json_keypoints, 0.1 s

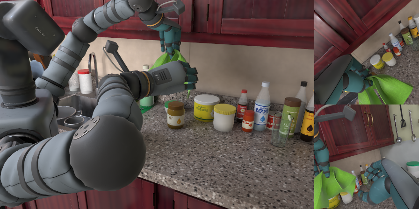R 445 3 1274, 54 73 -42, 82 -34 46, 40, tips 15 19 124, 21 74 125, 4 74 125, -12 75 122, -28 77 109. L 488 143 1316, 20 16 -97, -75 -61 -26, 0, tips 15 -36 126, 23 -50 126, 4 -51 127, -13 -48 122, -27 -49 109. Camera 207 -602 1448, 27 89 -36, 96 -29 0
{"right": {"points": [381.2, -85.1, 1325.1, 420.7, 12.8, 1260.5, 470.1, -7.4, 1288.2], "thumb": [15.0, 19.1, 124.1], "index": [20.6, 74.3, 125.3], "middle": [4.2, 74.2, 125.3], "ring": [-12.2, 75.4, 121.7], "little": [-27.9, 76.7, 109.4]}, "left": {"points": [464.0, 124.1, 1431.8, 480.8, 137.4, 1313.3, 495.8, 149.6, 1318.5], "thumb": [14.8, -36.2, 125.6], "index": [22.5, -50.4, 125.7], "middle": [3.8, -51.3, 126.8], "ring": [-12.6, -47.6, 122.0], "little": [-27.1, -48.6, 109.4]}}

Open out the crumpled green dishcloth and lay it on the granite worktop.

{"right": {"points": [358.2, -62.8, 1327.5, 414.9, 30.1, 1268.8, 459.3, 1.5, 1296.7], "thumb": [15.1, 19.9, 124.2], "index": [20.6, 74.2, 125.3], "middle": [4.2, 73.6, 125.2], "ring": [-12.3, 75.2, 121.7], "little": [-27.7, 77.2, 109.4]}, "left": {"points": [473.1, 124.1, 1431.5, 488.2, 139.1, 1313.0, 501.9, 152.8, 1318.2], "thumb": [16.4, -53.6, 119.7], "index": [20.7, -41.3, 122.3], "middle": [4.3, -45.0, 123.8], "ring": [-12.6, -47.4, 121.9], "little": [-27.0, -48.6, 109.4]}}
